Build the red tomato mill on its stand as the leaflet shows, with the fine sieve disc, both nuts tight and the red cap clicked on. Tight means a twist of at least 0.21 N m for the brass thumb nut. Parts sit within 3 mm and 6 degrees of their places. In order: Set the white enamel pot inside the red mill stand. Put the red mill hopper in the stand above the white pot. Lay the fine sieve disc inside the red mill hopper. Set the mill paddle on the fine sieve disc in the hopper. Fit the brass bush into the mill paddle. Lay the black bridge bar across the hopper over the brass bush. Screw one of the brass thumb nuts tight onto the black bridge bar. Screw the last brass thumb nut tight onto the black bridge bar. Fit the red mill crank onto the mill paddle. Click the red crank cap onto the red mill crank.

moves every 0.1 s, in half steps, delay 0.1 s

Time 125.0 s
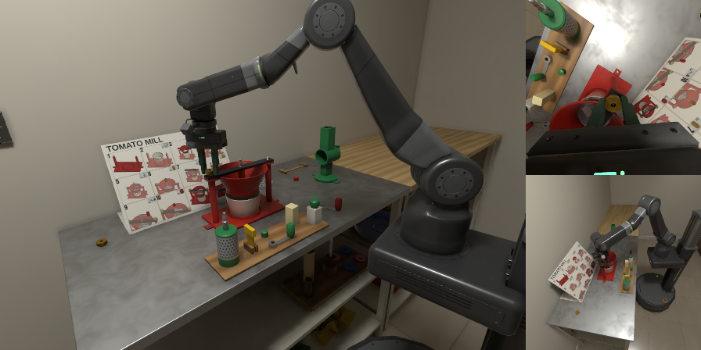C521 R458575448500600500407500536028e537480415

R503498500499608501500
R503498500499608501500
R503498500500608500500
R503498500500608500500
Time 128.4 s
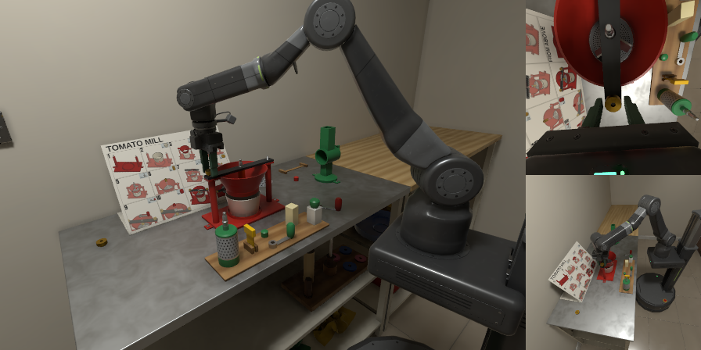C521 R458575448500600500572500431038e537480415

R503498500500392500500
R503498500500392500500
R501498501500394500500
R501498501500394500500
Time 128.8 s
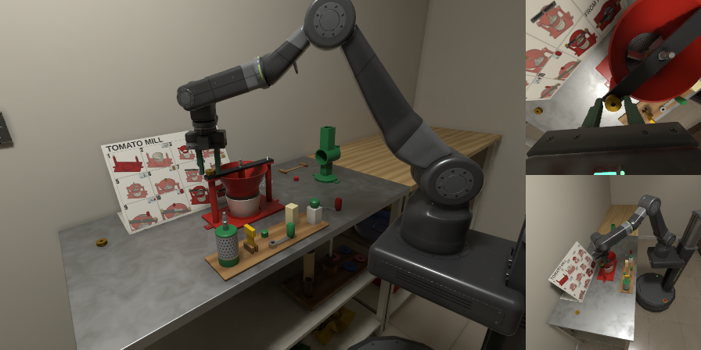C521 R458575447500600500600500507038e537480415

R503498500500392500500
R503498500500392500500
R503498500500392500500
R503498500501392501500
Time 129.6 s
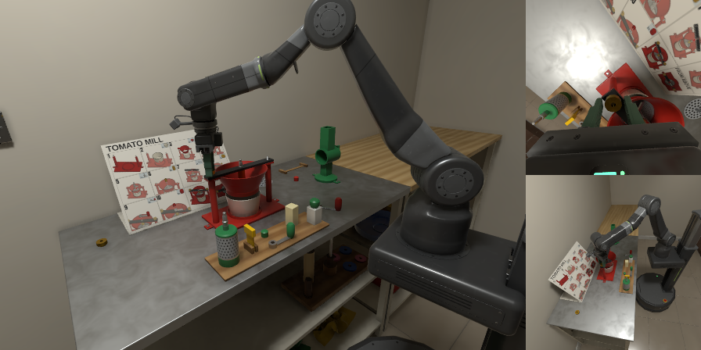C521 R458575448500600500487500599038e537481415

R504498498500392500500
R503498500500392500500
R503498500500392500500
R503498500501392501500
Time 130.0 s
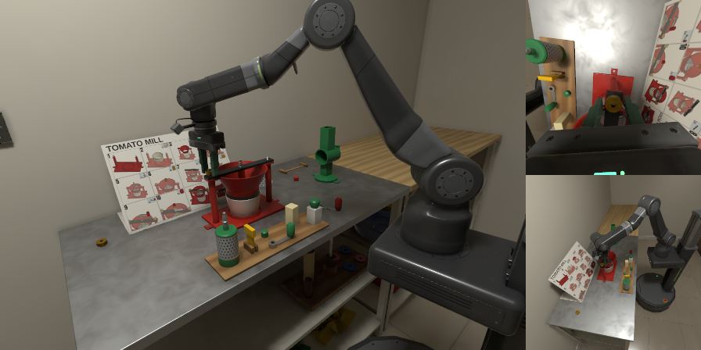C521 R457575447500600500418500557038e537481416

R503498500501392501500
R503498500500394500500
R503498500500394500500
R504498501500392500500
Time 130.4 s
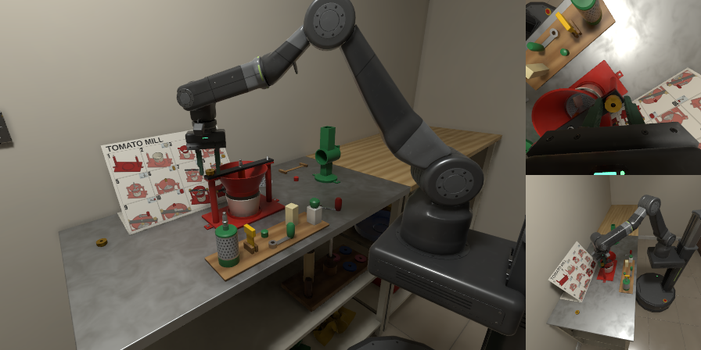C521 R457575448500600500402500479038e537481415

R504498501500392500500
R503498500500400500500
R503498500500438500500
R503498500
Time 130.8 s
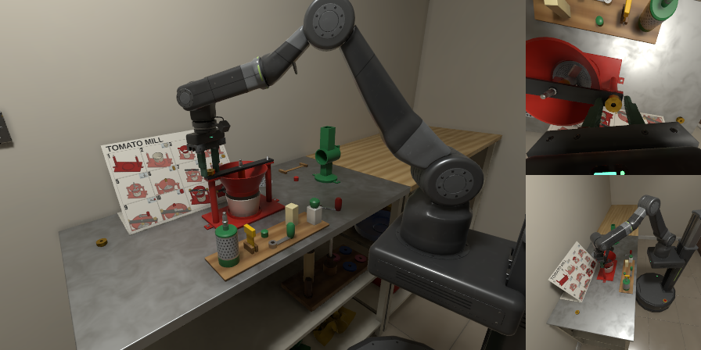C521 R458575448501600500447500415038e537481416

hold
hold
R503498500500500500462
hold
hold
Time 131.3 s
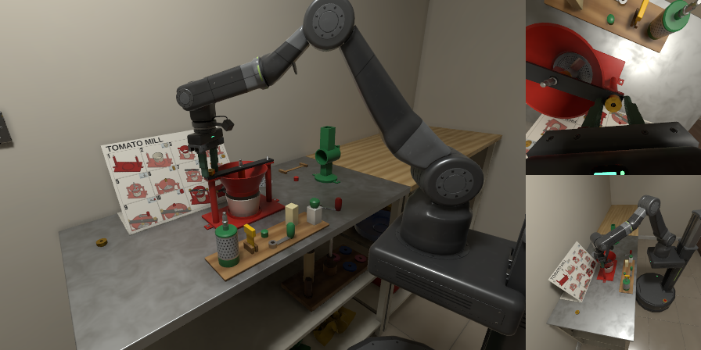C521 R458575448501600500455500411038e537481416

hold
hold
hold
R503498500501524501500
R503498500501568501500
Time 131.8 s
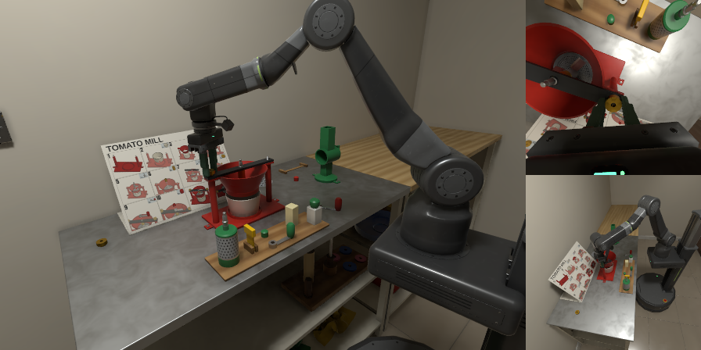C521 R458575448501600500455500411028e537481416

R503498500499598501500
R503498500499606501500
R503498500499608501500
R503498500499608501500
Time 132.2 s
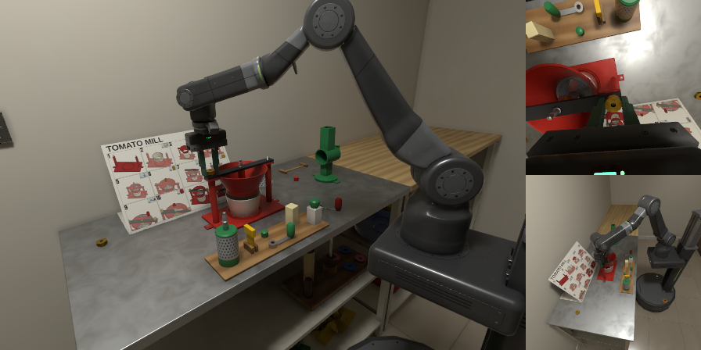C521 R458575448500600500410500456028e537481416

R503498500499608501500
R503498500499608501500
R503498500499608501500
R503498500500608500500
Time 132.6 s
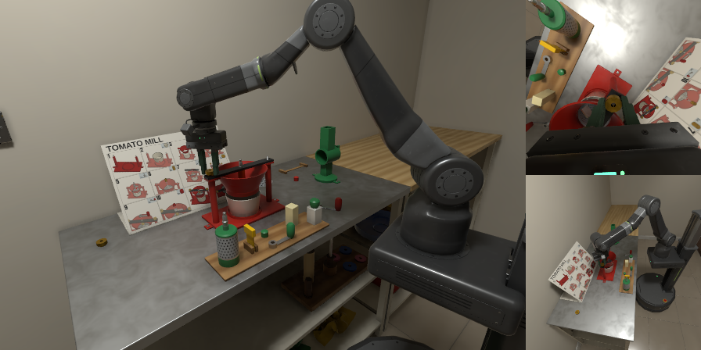C521 R458575448500600500407500536028e537481416

R503498500500608500500
R503498500500608500500
R503498500500606500500
R503498500500606500500
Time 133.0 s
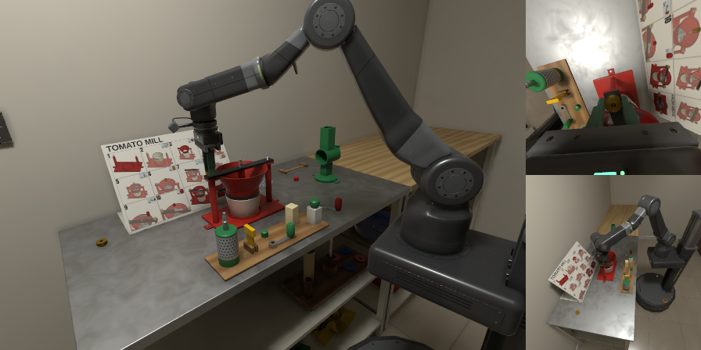C521 R458575448500600500463500593028e537481416

R503498500500608500500
R503498500500608500500
R503498500500608500500
R503498500500608500500
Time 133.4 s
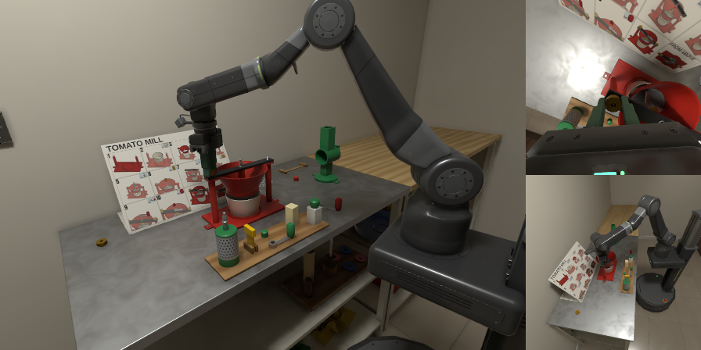C521 R458575448500600500543500590028e537481415

R503498500500608500500
R503498500500608500500
R503498500500608500500
R503498500500608500500
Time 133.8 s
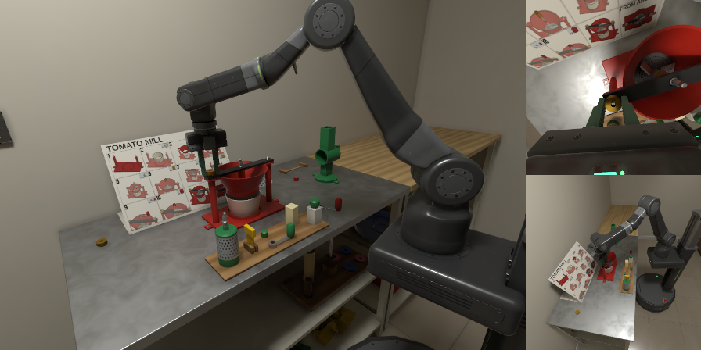C521 R458575448500600500595500530028e537481415

R503498500500608500500
R503498500500608500500
R503498500500608500500
R503498500500608500500
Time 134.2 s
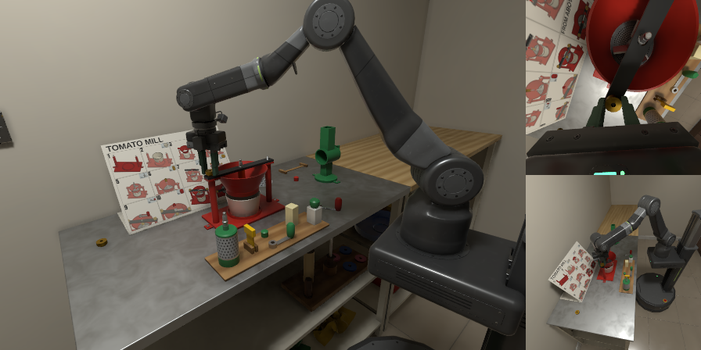C521 R458575448501600500587499450028e537481415

R503498500500606500500
R503498500500606500500
R503498500500584500500
R503498500500540500500
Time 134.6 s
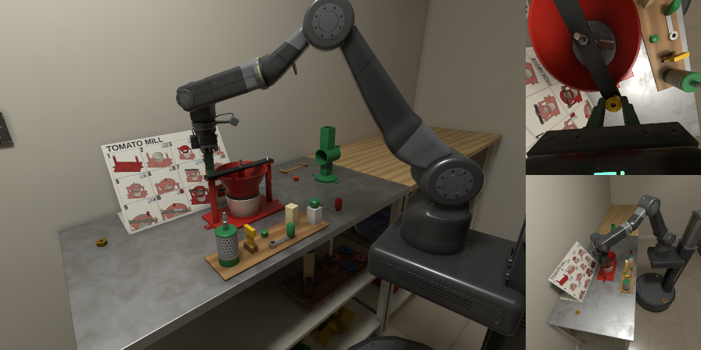C521 R458575448501600500523500403028e537481416

hold
hold
R503498500501500501510
hold
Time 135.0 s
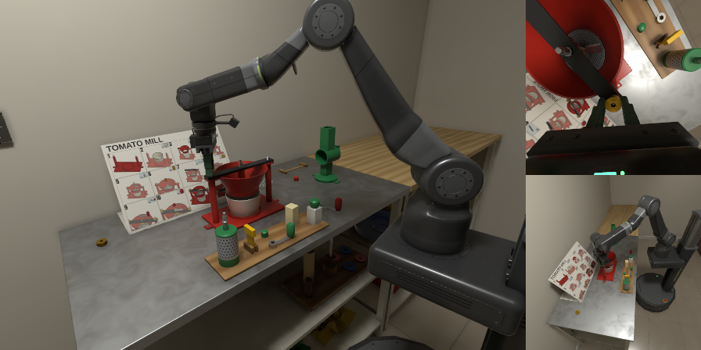C521 R458575448501600500506500400028e537481416

R503498500500500500500
hold
R503498500500492500500
R503498500500454500500
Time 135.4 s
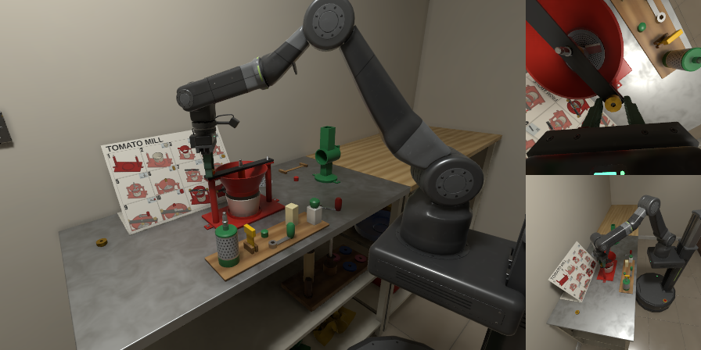C521 R458575448501600500506500400038e537481416

R503498500500414500500
R503498500500396500500
R503498500500394500500
R503498500500392500500
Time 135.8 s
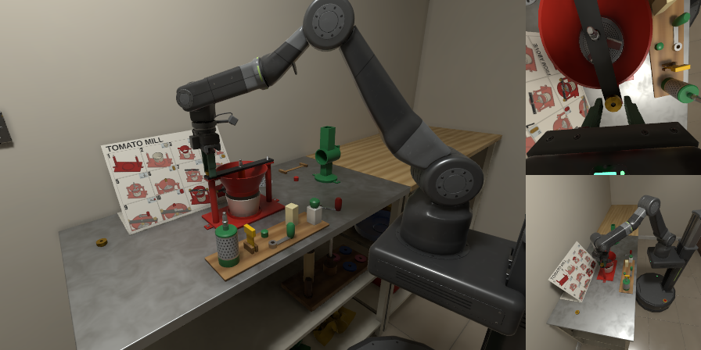C521 R457575448501600500557500418038e537481415

R503498500500392500500
R504498501500392500500
R504498501500392500500
R503498500500392500500
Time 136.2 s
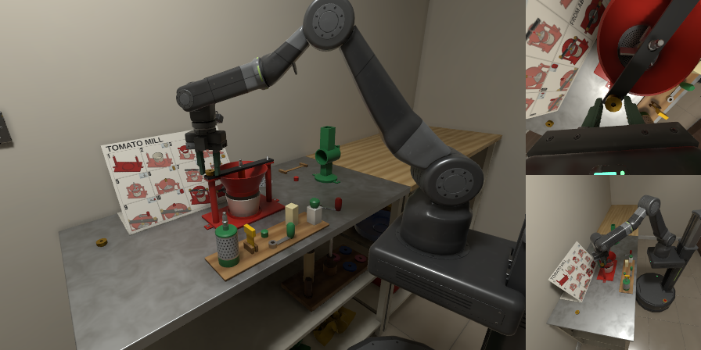C521 R458576448501600500599499486038e537481415

R503498500500394500500
R503498500500394500500
R503498500500392500500
R503498500500392500500
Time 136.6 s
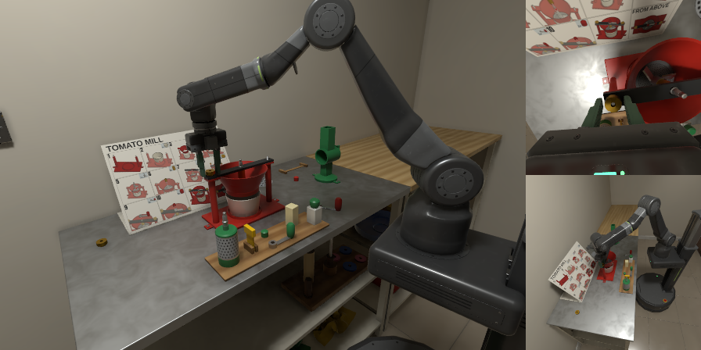C521 R458576448500600500578500562038e537481415

R503498500500392500500
R501498501500392500500
R501498501500392500500
R503498500500394500500
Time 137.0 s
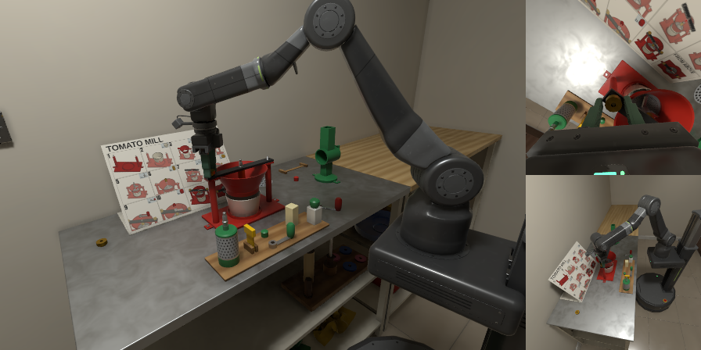C521 R458575448500600500507500600038e537481415

R504498498500394500500
R503498500501392501500
R503498500501392501500
R503498500500392500500
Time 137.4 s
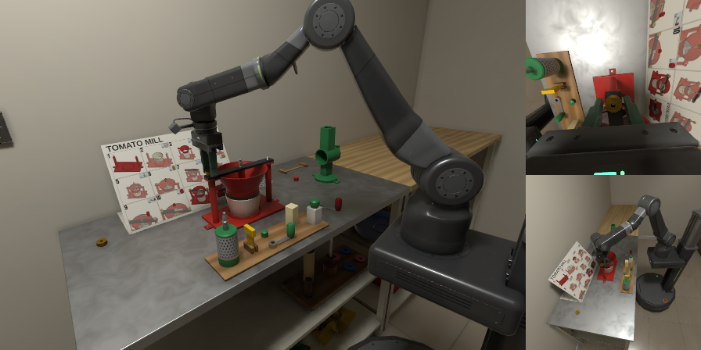C521 R458576448500600500432500573038e537481415

R503498500500392500500
R503498500500392500500
R503498500500392500500
R503498500500394500500
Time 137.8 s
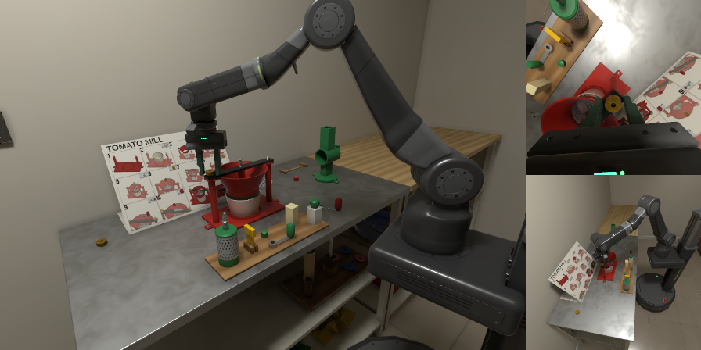C521 R458575448500600500400500499038e537481416

R503498500500394500500
R503498500501392501500
R503498500501400501500
R503498500500438500500
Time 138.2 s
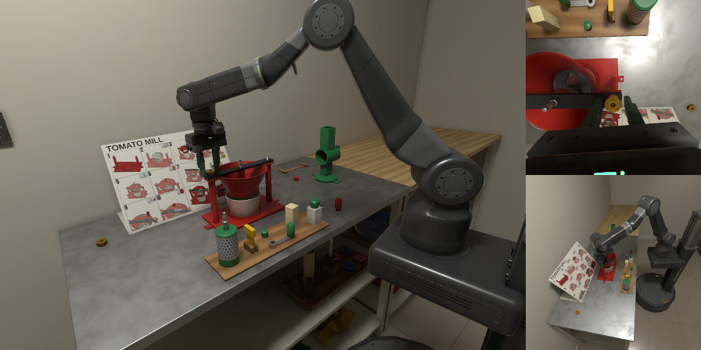C521 R457576448500600500432500427038e537481415

R503498500500478500500
hold
hold
R503498500500502500462
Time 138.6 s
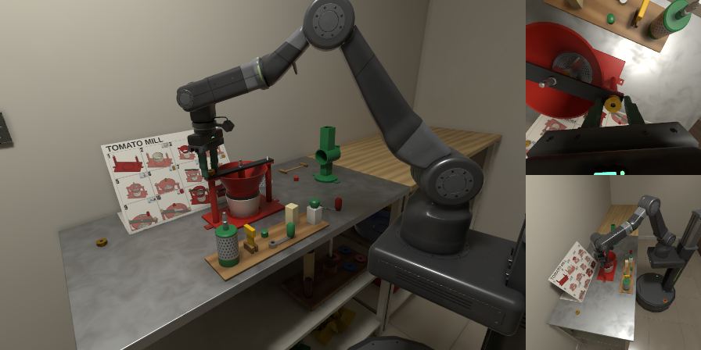C521 R458576448500600500455500411038e537481415

hold
hold
hold
hold
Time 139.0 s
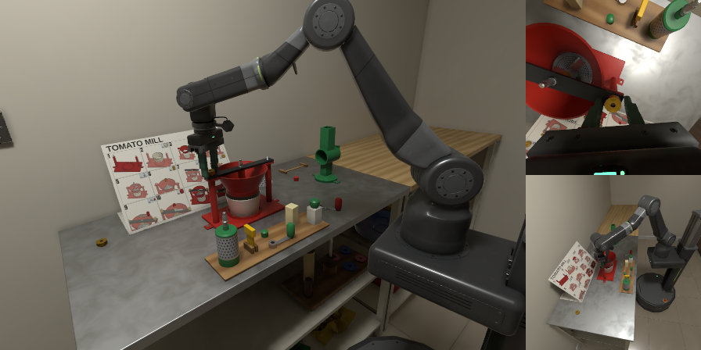C521 R458576448500600500455500411032e537481415

hold
R503498500499506501500
R503498500499544501500
R503498500500584500500
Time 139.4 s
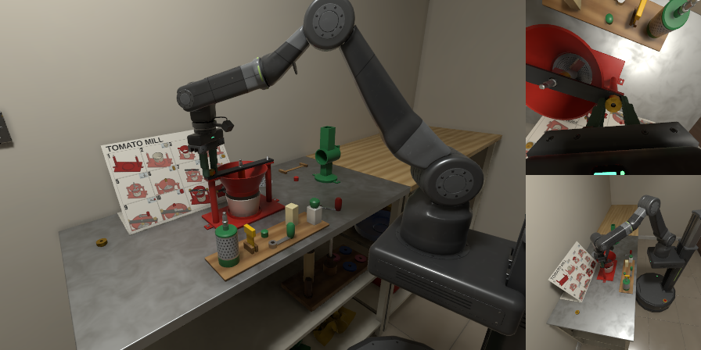C521 R458576448500600500449500414028e537481415

R503498500499602501500
R503498500499606501500
R503498500499606501500
R503498500499606501500
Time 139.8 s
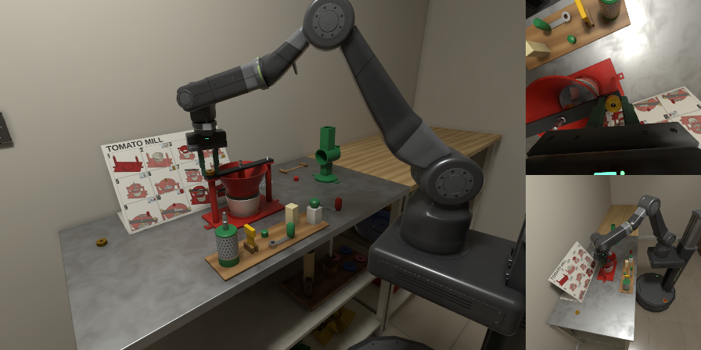C521 R458576448500600500403500474028e537481416

R503498500499606501500
R503498500499606501500
R503498500499606501500
R503498500500606500500
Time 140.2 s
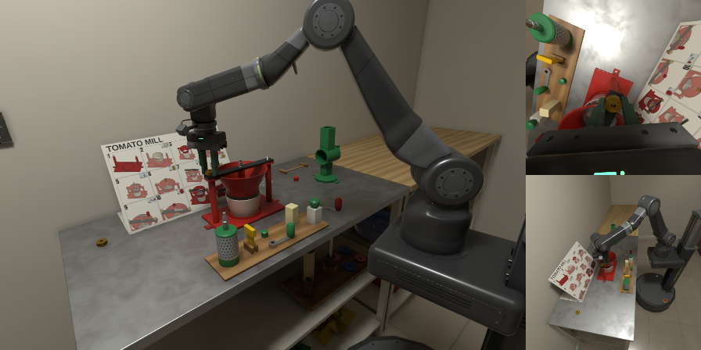C521 R458576448500600500415500552028e537481416

R503498500500606500500
R503498500500604500500
R503498500500604500500
R503498500500606500500
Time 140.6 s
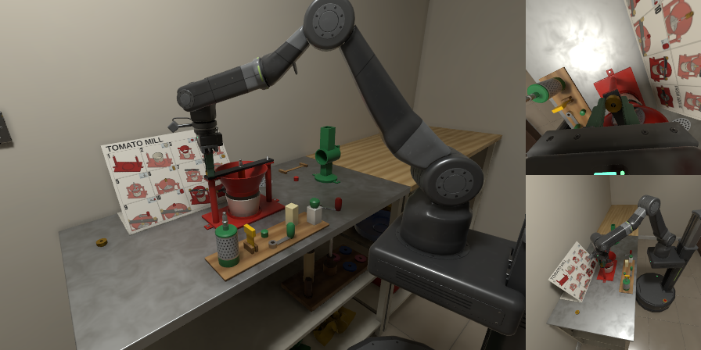C521 R458576448500600500478500598028e537481416

R503498500500606500500
R503498500500606500500
R503498500500606500500
R503498500500606500500
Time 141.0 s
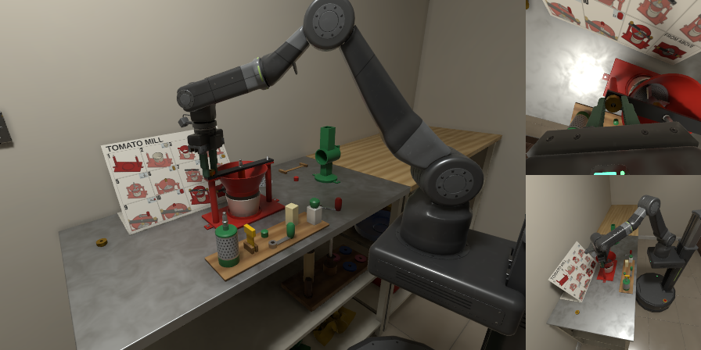C521 R458576448500600500555500583028e537481416

R503498500500606500500
R503498500500606500500
R503498500500606500500
R503498500500606500500
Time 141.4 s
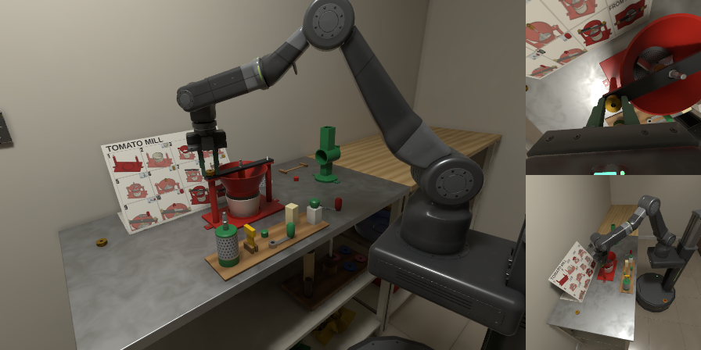C521 R458576448500600500598500517028e537481416

R503498500500606500500
R503498500500606500500
R503498500501608501500
R503498500501602501500
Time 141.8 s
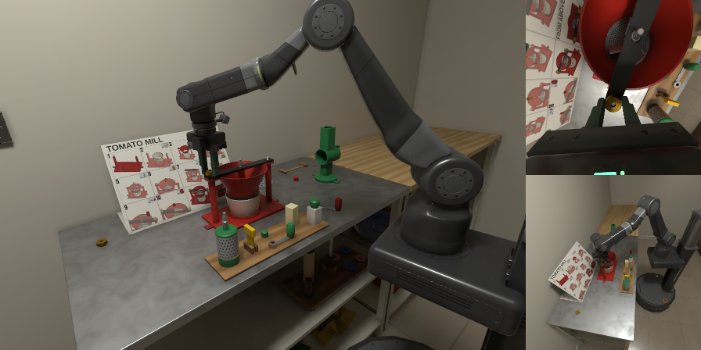C521 R458576448501600500582499442030e537481416

R503498500499564501500
R503498500499524501500
hold
hold
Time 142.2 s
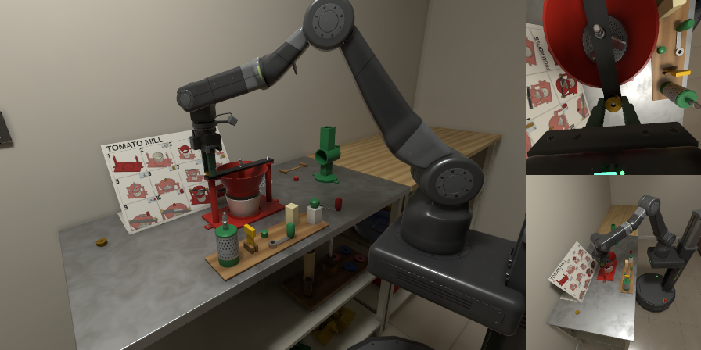C521 R457576448500600500554500416029e537481416

R503498500500502500521
hold
hold
hold
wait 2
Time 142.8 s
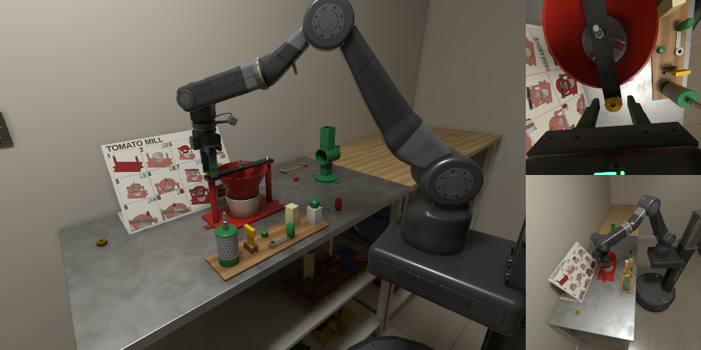C521 R457576448500600500554500416050e537481416

R503496500
R503486500
R504472501
R504456501
R503448500
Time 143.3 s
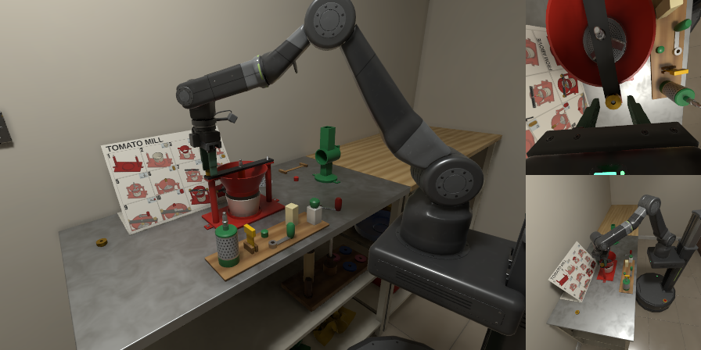C521 R458573448500600500554500416050e538480415

R503454500
R503466500
R503480500
hold
